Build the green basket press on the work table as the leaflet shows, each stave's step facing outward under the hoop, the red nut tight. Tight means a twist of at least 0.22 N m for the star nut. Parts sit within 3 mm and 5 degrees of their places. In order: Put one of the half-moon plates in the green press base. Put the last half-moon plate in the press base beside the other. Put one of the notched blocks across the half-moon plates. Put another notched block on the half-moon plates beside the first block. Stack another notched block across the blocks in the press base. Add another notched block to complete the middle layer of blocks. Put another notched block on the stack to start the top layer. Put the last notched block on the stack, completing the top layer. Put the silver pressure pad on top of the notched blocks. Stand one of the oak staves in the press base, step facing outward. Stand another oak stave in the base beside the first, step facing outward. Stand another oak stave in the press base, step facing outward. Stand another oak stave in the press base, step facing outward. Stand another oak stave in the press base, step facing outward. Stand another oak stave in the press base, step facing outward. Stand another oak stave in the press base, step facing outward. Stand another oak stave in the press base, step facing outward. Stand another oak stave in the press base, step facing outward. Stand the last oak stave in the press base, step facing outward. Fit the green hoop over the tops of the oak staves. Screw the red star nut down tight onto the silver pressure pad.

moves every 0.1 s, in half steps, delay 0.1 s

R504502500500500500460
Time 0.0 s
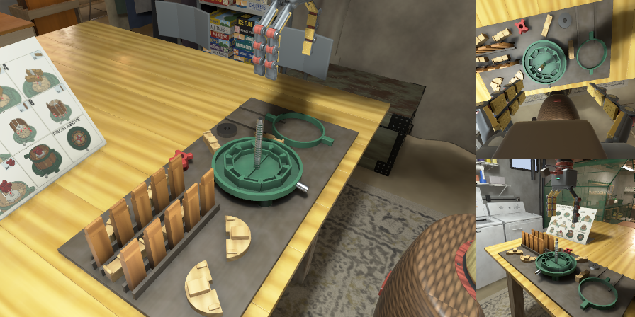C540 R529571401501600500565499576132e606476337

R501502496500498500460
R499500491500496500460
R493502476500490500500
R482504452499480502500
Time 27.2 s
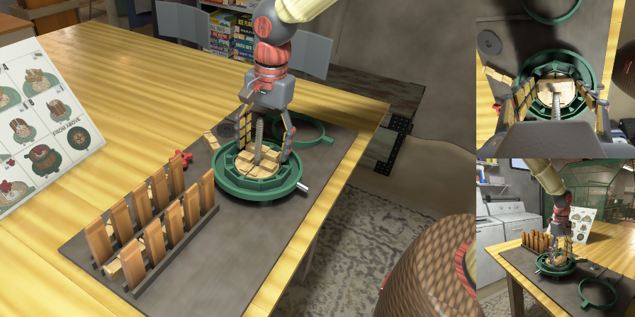C540 R520620400501600500584500445093e586487350

R503494499500500500460
R502482501500500500460
R502464505500496500460
R501454513499492502500
R492466536500478500500
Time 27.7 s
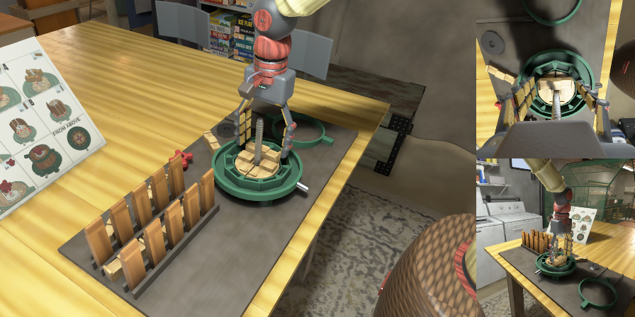C540 R520616400501600500584499446093e588486349

R483486558500460500460
R464500574498438499460
R444502577500424500460
R425504558502420501467
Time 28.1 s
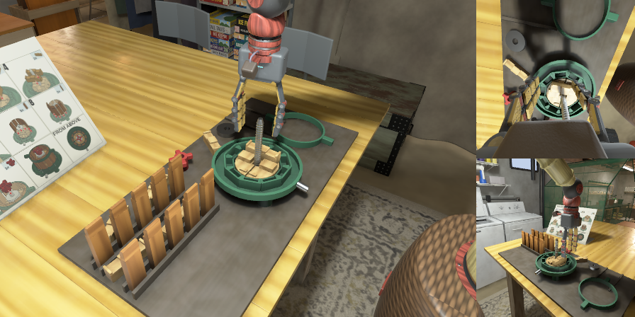C540 R515610411500600499596500474070e584488354

R418502534502424501500
R425506511502438501500
R438514499502454501500
R459536495501470503500
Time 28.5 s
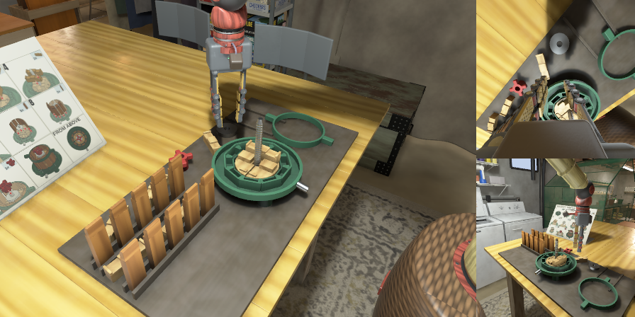C540 R498611420501600499596499528036e572496362

R482556497501486503500
R496560500501496503500
R502548501
R503530499
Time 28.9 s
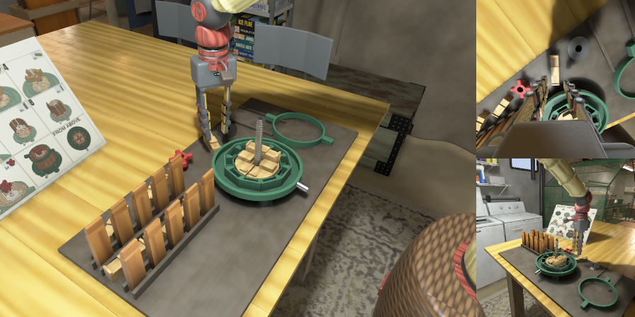C540 R492621420501600499591499542037e565502365

R503514499
hold
R504502500
hold
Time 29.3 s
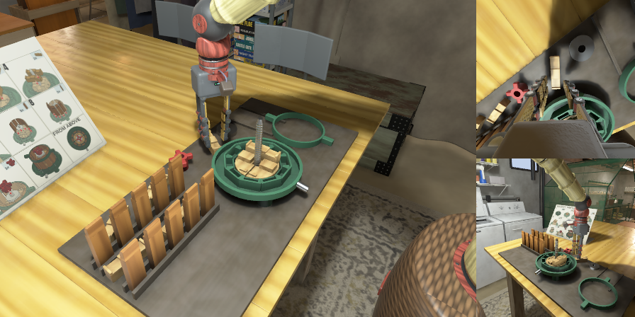C540 R492625419501600500591500541037e564503366

hold
R502506501
R502512501
R504522500
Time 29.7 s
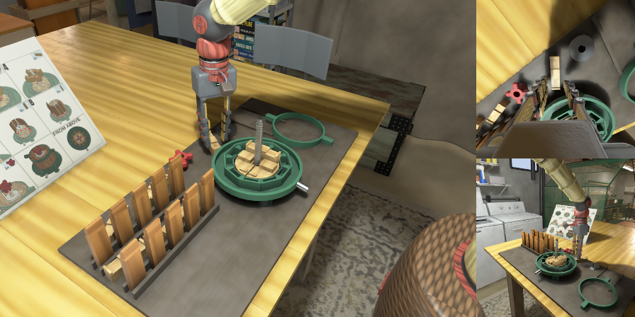C540 R492626420501600500591500541037e564503366

R504528500500500500478
R504524500
R502514501
hold
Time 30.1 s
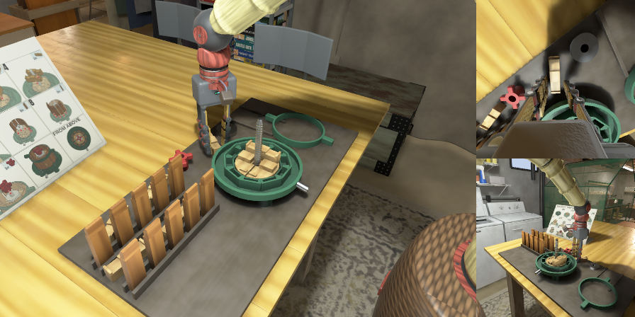C540 R492631420501600500591499541037e563506367

hold
hold
hold
hold
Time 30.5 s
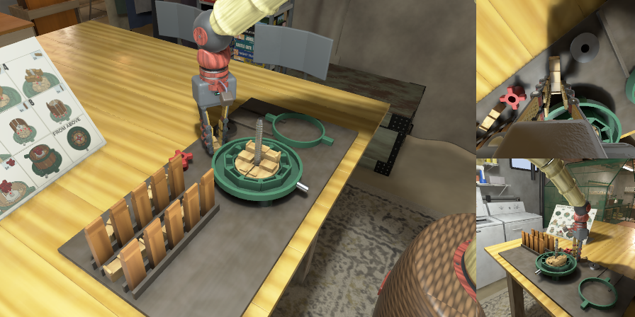C540 R492631420501600500591500541022e563506367

hold
R504494500500500500490
R503482499
R503452497
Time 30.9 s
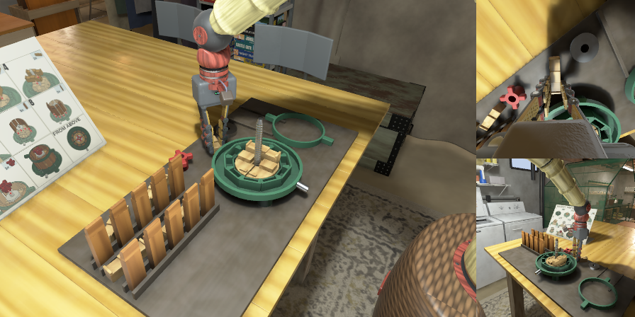C540 R492630420501600500591499541021e563506367

R504424489500496500500
R506398464500488500500
R511388433498480499500
R525382409498470499500
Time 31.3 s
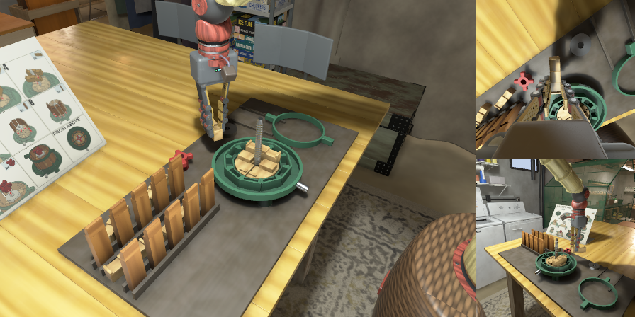C540 R492612414500600500588500547021e568498361

R542388394498460499500
R566412399498456499500
R583440415498456499500
R588472440496462499500
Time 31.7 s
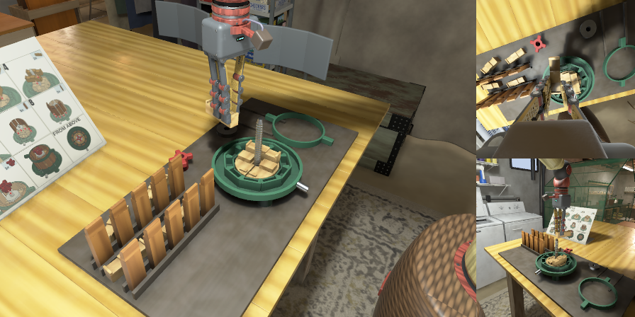C540 R503591393499600501571500570021e585484345

R582500462497470497500
R560538479499480497500
R536566491499488497500e497498503
R517584496
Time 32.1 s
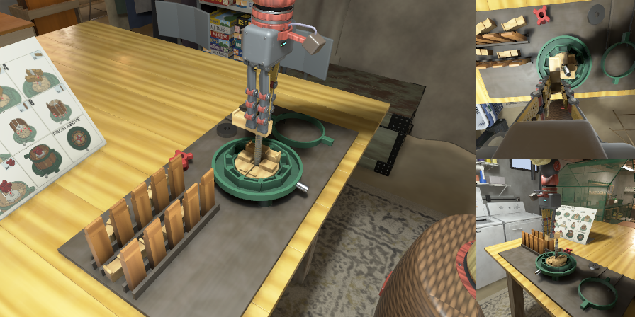C540 R518593385500600500556500583021e599480337

R506586500
R507578499
R506556500
R507532499
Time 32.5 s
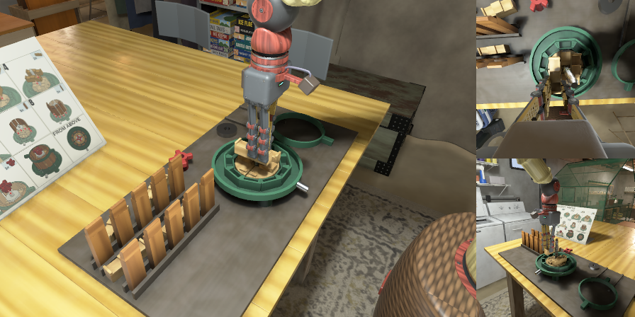C540 R518610385501600499555500584021e592482341

R504514500
R503506499
hold
hold
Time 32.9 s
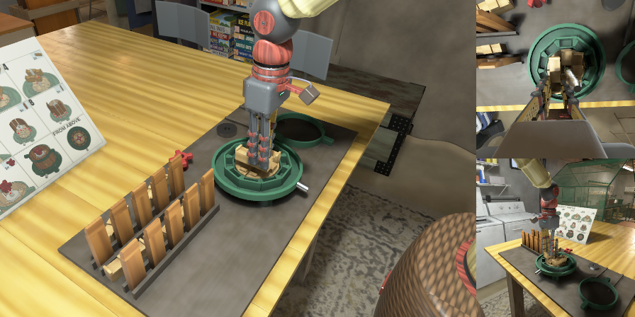C540 R519613385501600499555500584021e591483342

hold
hold
R502502505
R499504508
R499512508
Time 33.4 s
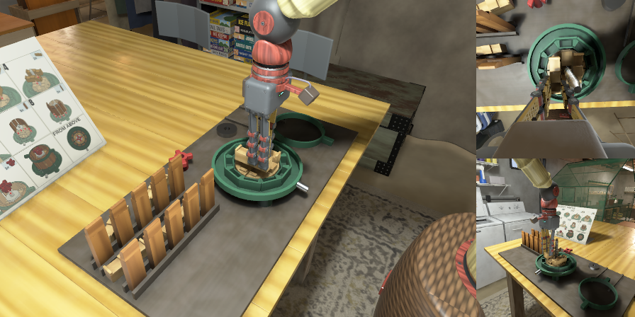C540 R519613385501600499555500584021e590483342

R502516505
R506518502
R506516502
R504512501502500501500
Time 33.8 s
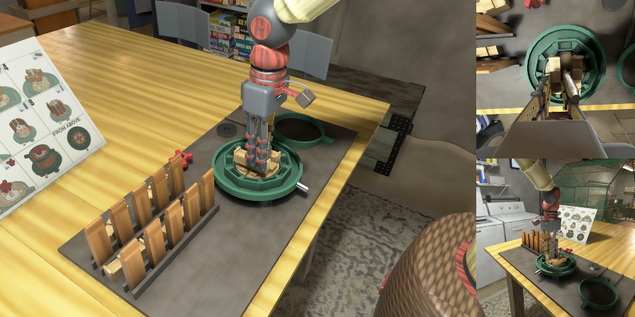C540 R518616386501600499555500584021e589484343

hold
R503502499
hold
hold
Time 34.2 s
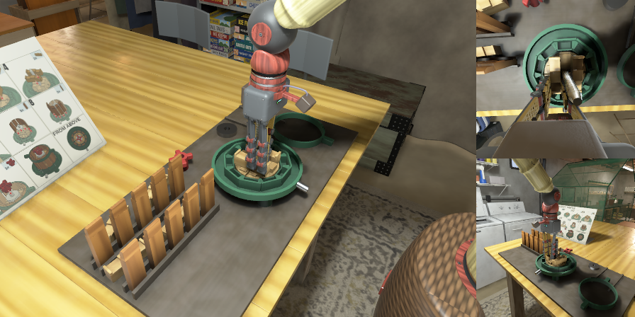C540 R518618386501600500555500584021e588485344

hold
R504504501
R504506501500500500513
hold
R503502499
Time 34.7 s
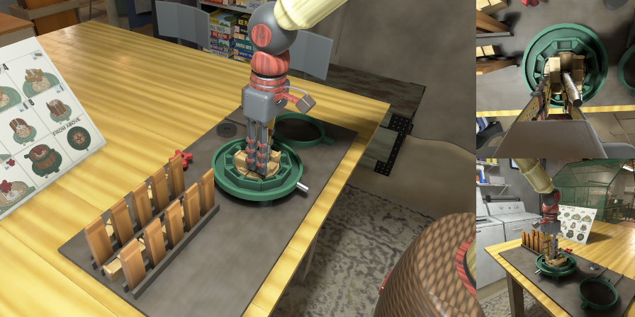C540 R518619387501600500555500584021e588485344

hold
hold
hold
hold
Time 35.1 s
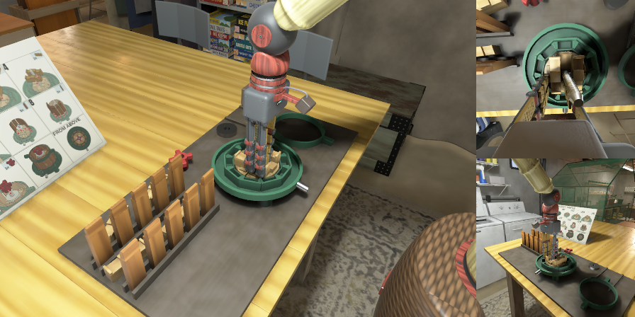C540 R518619386501600500555500584034e588485344

hold
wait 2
R502494501
R502484501
R504460501
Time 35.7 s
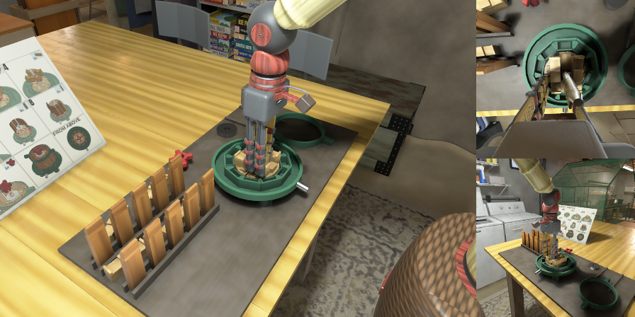C540 R518618387501600500555500584034e588485344

R504436500499500502540
R504410500499500502540
R504400500498500499540
R502408501501500498540
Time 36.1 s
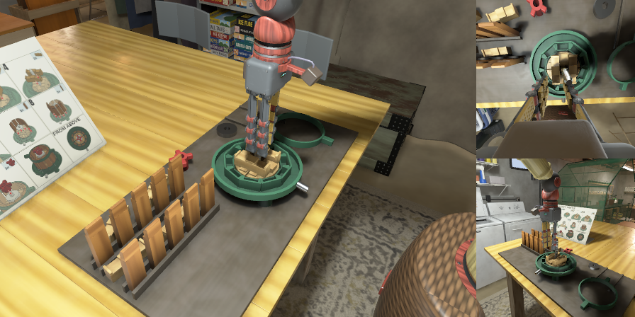C540 R518602386500600500555500584036e594481340

R498428499501500498540
R485458490498500499540
R468482479498500499540
R444498463500500500533
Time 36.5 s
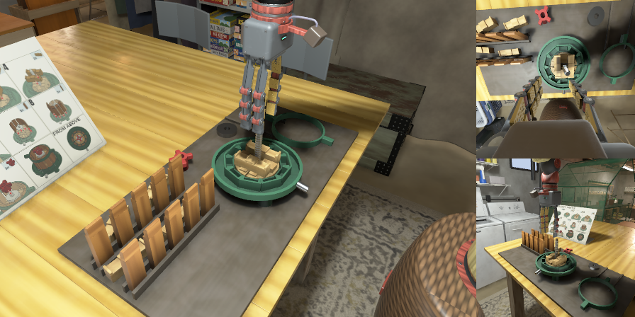C540 R516588385500600500555500584067e599478337

R421500449500500500500
R407502437
R400502432
R402504433499502502500
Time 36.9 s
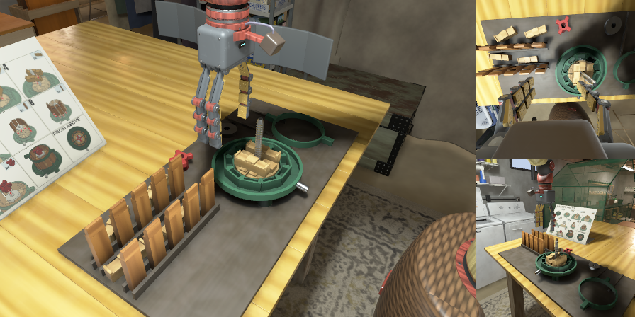C540 R497588373501600500555499584095e589481337

R408510440499502502500
R425532451
R444556463
R468574477
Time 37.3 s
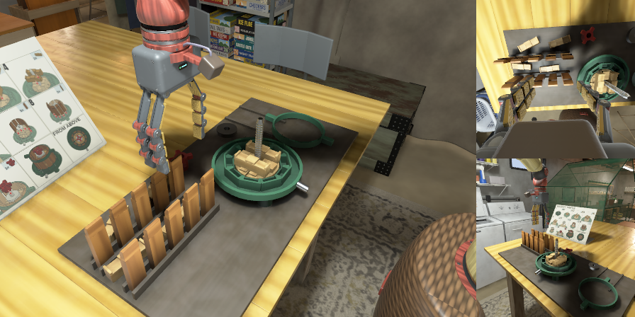C540 R478593361502600501555498583095e574486336

R485578490
R497568497
R503552499499500502500
R504530500
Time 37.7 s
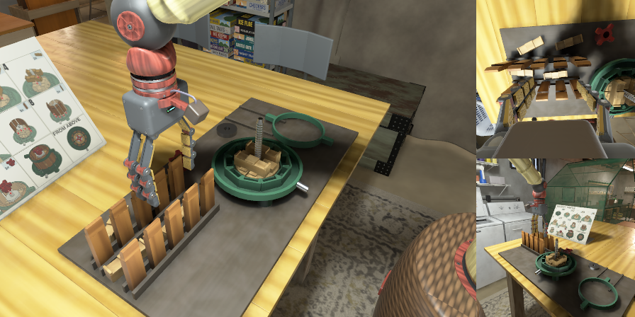C540 R475608359502600500556499583095e566492336

R504514500
R504506501
R504502501
hold
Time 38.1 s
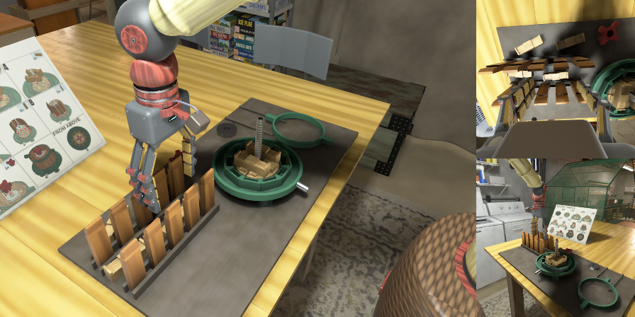C540 R475611359501600500556499583095e564493337

hold
R502492501
R500480504
R493464519500494500500
R483458536500488500500
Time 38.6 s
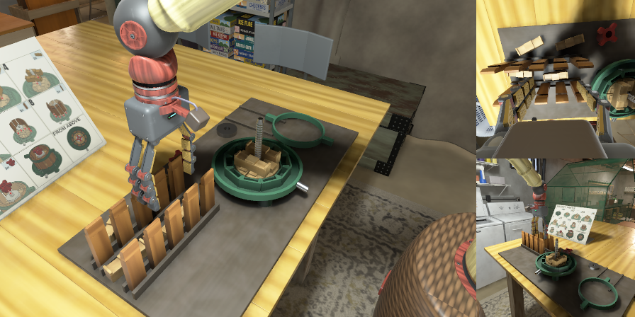C540 R474609359501600500555499583095e565492337

R468472558500480500500
R457492575500476500500
R454502577500476500500
R463502567500478500500
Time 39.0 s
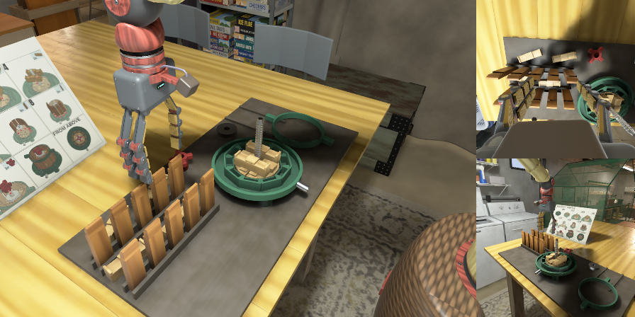C540 R469602368501600500546500589095e560496342

R479506543502484501500
R491512522501492503500
R500528506
R504540501
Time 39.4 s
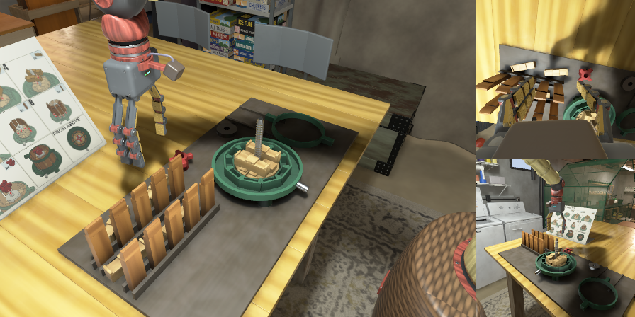C540 R461604381502600499532500595095e554501347

R504536501
R502520501
hold
R504502500
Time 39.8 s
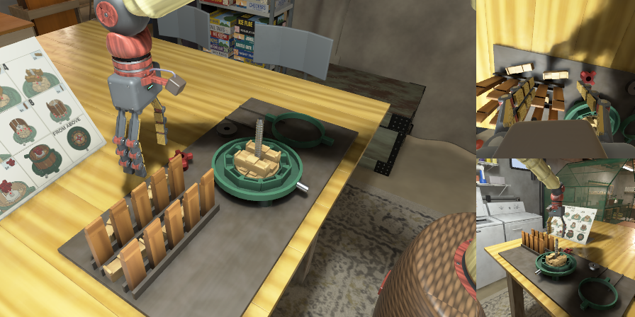C540 R461610381501600500532500595095e552503348

hold
hold
R504504501
R504512500502498501500
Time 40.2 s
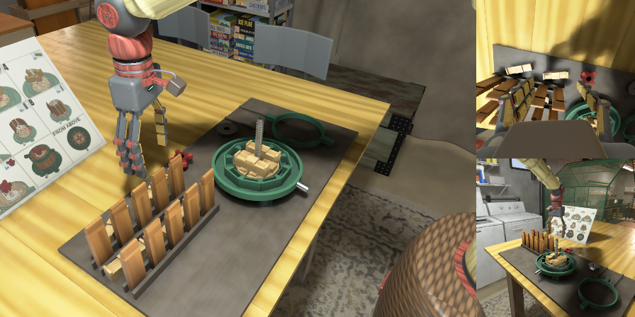C540 R461611381501600500532500595095e552503348

R504528500
R503544499500500500500
R502558501
R502562501
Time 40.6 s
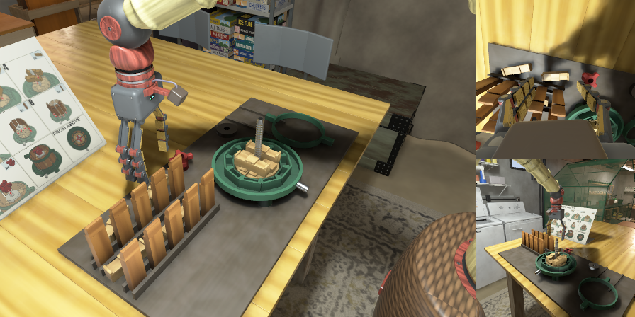C540 R461616381501600500532499595095e551505349

R504556500
R504544500501500503478
R504526500
R504514500500500500500
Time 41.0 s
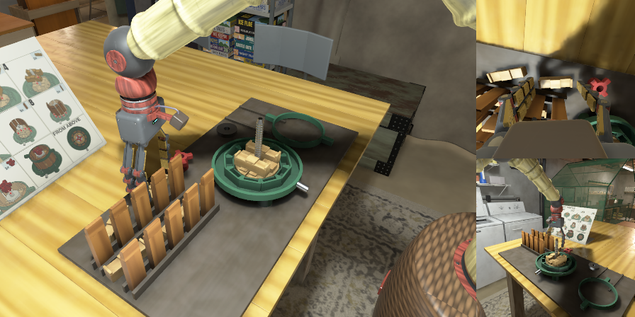C540 R461628381501600500532499595095e547509350

hold
hold
hold
hold
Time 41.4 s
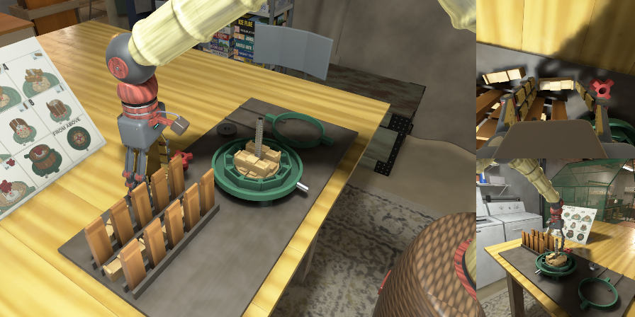C540 R461630381501600500532499595088e547510350

hold
hold
R504494500
R504484500500500500490
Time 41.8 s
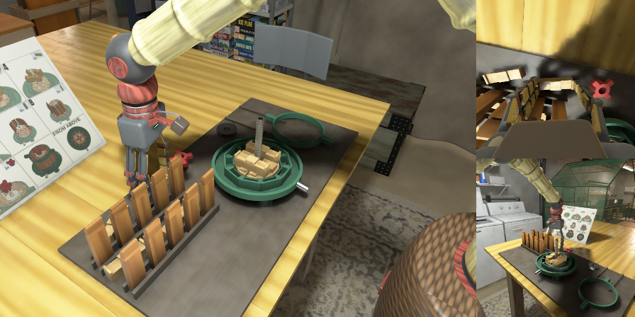C540 R461630381501600500532499595081e547510350

R502456501
R502430501
R504404500
R508394501
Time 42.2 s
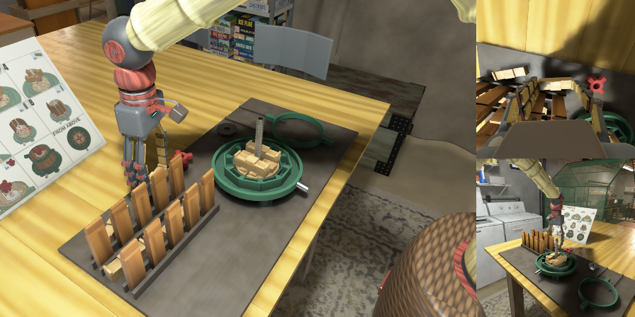C540 R460621381501600500532499595080e550506349

R517398505500502500500
R534414511498504499500
R564444523498508499500
R593470532500514500500
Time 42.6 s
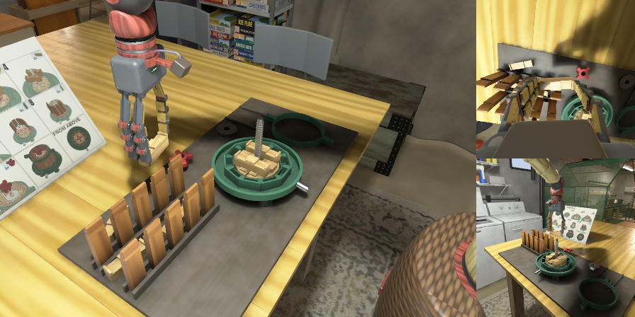C540 R464600382501600500533500594080e558498347

R614490539500516500500
R624496541501516498500
R624502541499518497500
R614502539499516497500
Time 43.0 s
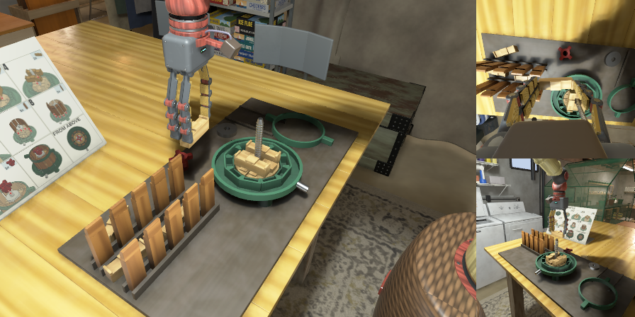C540 R487596390500600500543500590080e575488347

R596502534501514498500
R576506526501510498500
R550522515501506496500
R526540510
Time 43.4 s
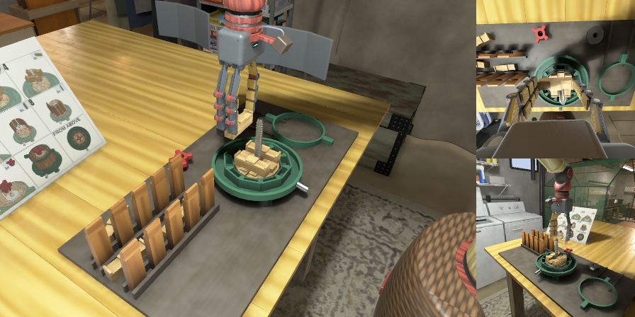C540 R508596397500600499553501585080e587484346

R509550504501502498500
R504550501
R504536500
R504518500
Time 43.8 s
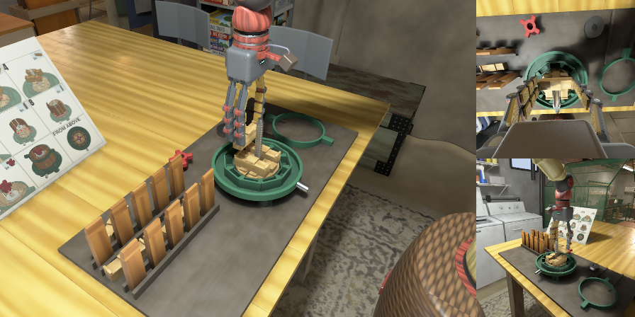C540 R510606399502600500554499584080e585486348

hold
hold
hold
hold
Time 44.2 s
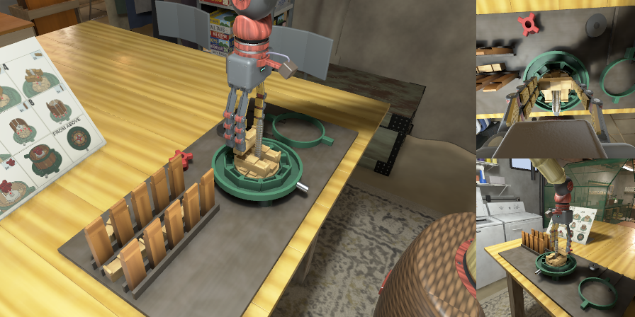C540 R511608398501600500554499584080e585486348

hold
hold
hold
R507502499
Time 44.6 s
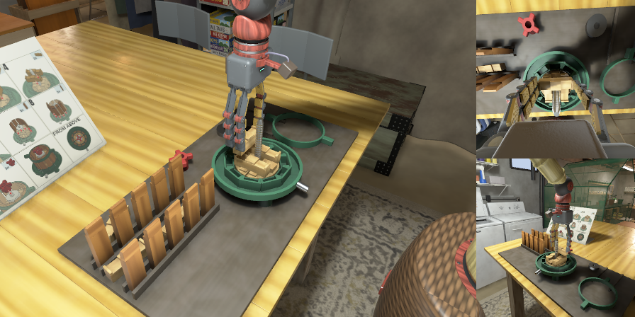C540 R511608399501600500554499584080e585486348

R510504497
R508508497
R505510498
R504512500
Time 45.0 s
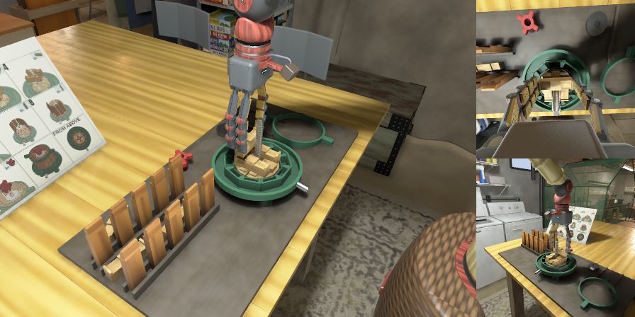C540 R512609398501600500554500584080e585486348

R504512500
R504508500
hold
hold
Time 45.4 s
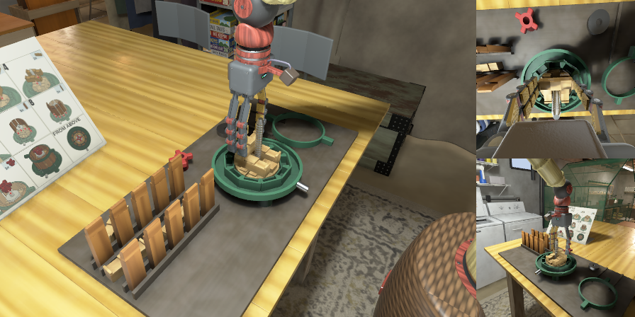C540 R512611398501600500554499584080e584486348

hold
R502502501
R502504501
R502506501
R504504500499500502513
R504502500
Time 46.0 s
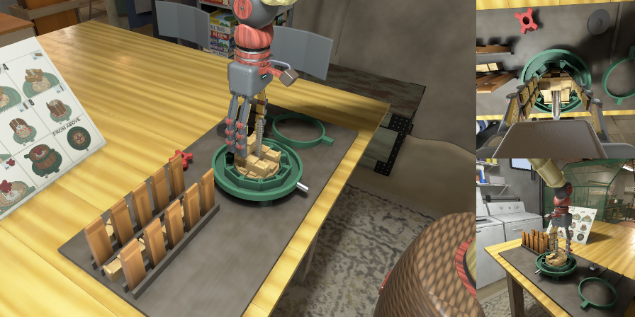C540 R512612398501600500554499584080e584487349

hold
R504504501500500500500
hold
R503502499
